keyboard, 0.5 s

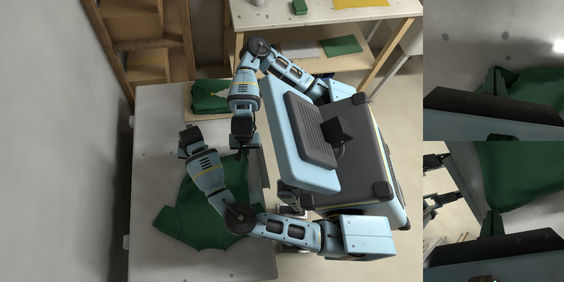R 113 1049 515, 15 99 2, -99 15 4, 3. L -96 1066 481, -2 100 2, 100 3 -8, 3. Base. Camera 1940, -2 88 48, 100 3 0

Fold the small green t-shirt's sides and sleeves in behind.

R> a5 r1 w6 q1 j1 L> a16 r17 w10 i3 q1 j5 x3
